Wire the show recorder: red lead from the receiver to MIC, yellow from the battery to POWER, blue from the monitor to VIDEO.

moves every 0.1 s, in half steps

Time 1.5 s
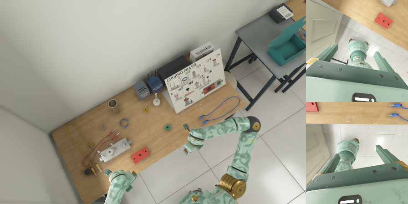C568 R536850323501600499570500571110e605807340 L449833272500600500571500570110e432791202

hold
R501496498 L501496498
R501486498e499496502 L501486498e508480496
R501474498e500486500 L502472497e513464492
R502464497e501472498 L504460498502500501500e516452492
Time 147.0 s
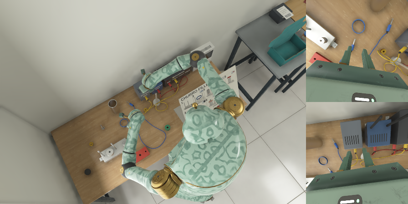C568 R467870421484596521578500562033e541788426 L446881367479597515549497587032e447849291

hold
hold
hold
hold
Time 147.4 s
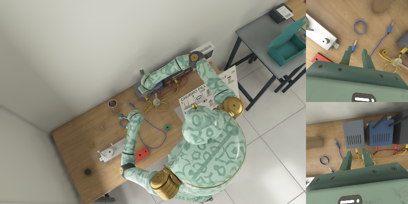C568 R467870421483596521578500563033e540788425 L446881367479597514549498587032e446849290

R479506488502492501527 L505522494499504502500
R461516479503482502500 L514546491498506503500
R436528466503478502500 L518572488499506502500
R417532458503478502500 L515586489499506502500
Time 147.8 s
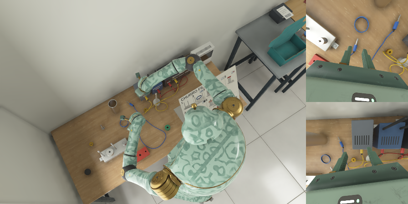C568 R459874417480596520571500570060e534792422 L448889365478597514552500586032e448852287

R434526465503484502500 L510576493
R465512480 L505548496
R490502493500498503500 L506520499
hold
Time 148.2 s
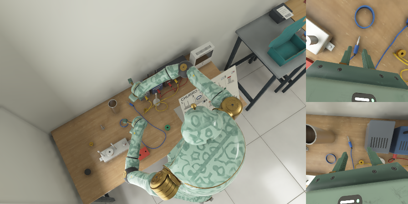C568 R450877412478596520566500575060e527797416 L449901364478596514553500585032e451855285

hold
R500500500 L498500499
L500500500
hold
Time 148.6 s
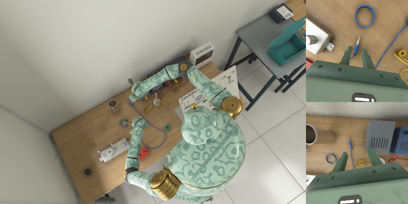C568 R450877412478595520566500575060e527797416 L449901364478596514553500585032e451855285

hold
hold
hold
L501504498500502500500
L502508497500506500500
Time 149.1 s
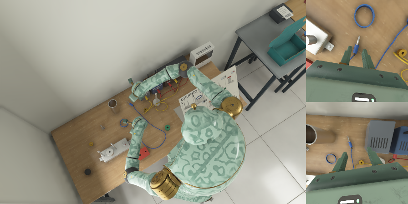C568 R450877412478595520566500575060e527797416 L449901364478596514554500584032e451855285

L501510496500506500500
L502510497502506501500
L501510498
L501510498500502500500
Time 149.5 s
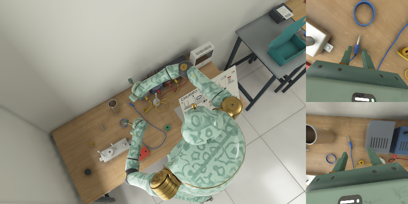C568 R450877412478595520566500575060e527797416 L449904364478596515557500582032e451855283

L500512497
L500512500
L500510500
L500510500
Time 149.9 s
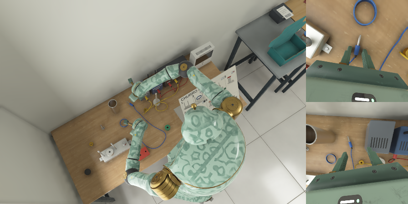C568 R450877412478595520566500575060e527797416 L449906364478596515557500582032e451855283

L501512498
L500500500
hold
hold
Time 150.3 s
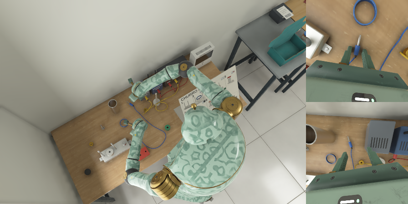C568 R450877412478595520566500575060e527797416 L449906364478596515557500582032e451855283

L501500498
hold
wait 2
L501500498500500500468
hold
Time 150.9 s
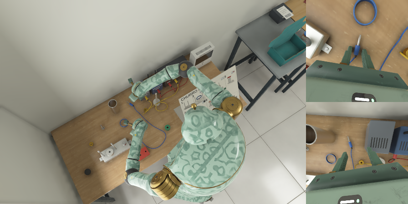C568 R450877412478595520566500575060e527797416 L449906364478596515557500582015e451855283

hold
hold
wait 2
R498500499502498501500 L500474500
R497500498502496501500 L498448499502502501500
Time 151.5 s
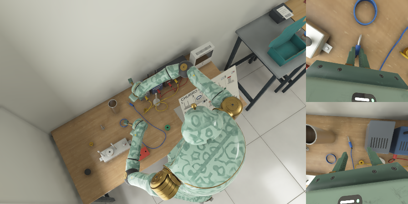C568 R450877412477595520566500575060e527797416 L449905364478596515557500582013e451855283

R486504492502490504500 L489420495502508504500
R472514487505486506500 L481408492504512508500
R455542480507484507500 L475430490506516509500
R446568476507482507500 L471464489506516509500
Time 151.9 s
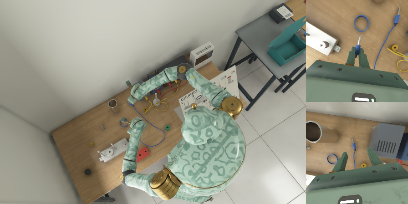C568 R444882410472594521559500581060e524801413 L446888362475595521564500577013e447852281

R455582480503486507500 L479490492505512506500
R472580487502492504500 L490496497
R489562495 L498500499502502501500
R497542498
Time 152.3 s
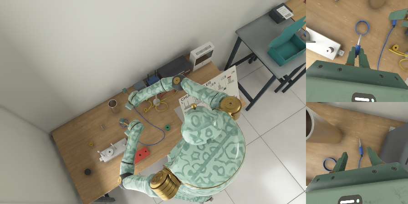C568 R438898407469593520553499585060e519814404 L443887361474593524568500574013e445851278

R498520499500500503500
hold
hold
hold
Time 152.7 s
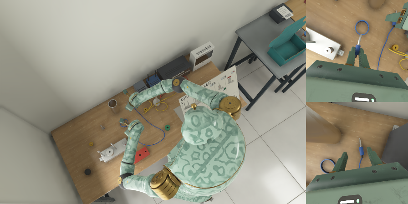C568 R438900407468592520553500585060e519816403 L443887361474593525568500573013e445851277

hold
R503500500
R504504498500504500500
R504508495500506500500
R505510494500506500500
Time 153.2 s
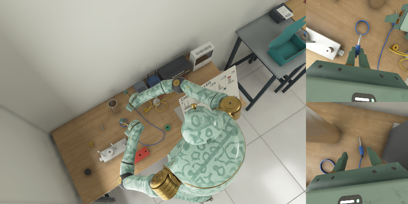C568 R438901406468592521556500583060e519816402 L443887361474593525568500573013e445851277

R505510494
R504510495500502500500
R501510498
R500510500
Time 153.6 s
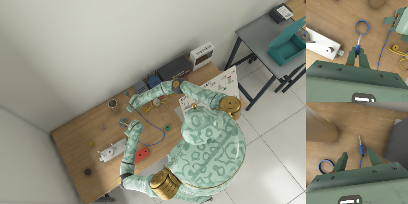C568 R439904406469592522557500582060e519818401 L443887361474593525568500573013e445851277

R500510500
R500510500
R501512498
R501512498
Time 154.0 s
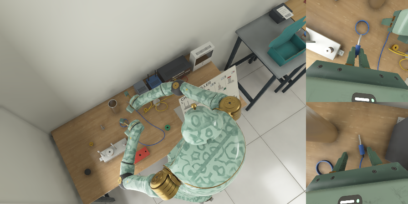C568 R439906405469593522557500582060e518820400 L443887361474593525568500573013e445851277

R500510500
R500510500
R500500500
hold
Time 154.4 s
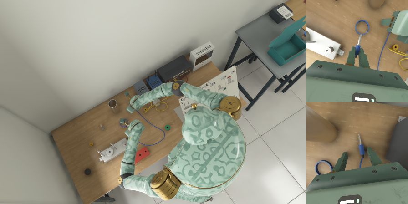C568 R439907406468592521557500582060e519821399 L443887361474593525568500573013e445851277

hold
hold
hold
hold
hold
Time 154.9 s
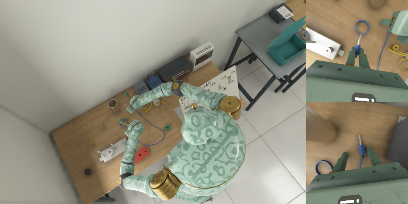C568 R439907406469592521557500582060e519820399 L443887361474593525568500573013e445851277

R500502500500500500488
hold
hold
hold
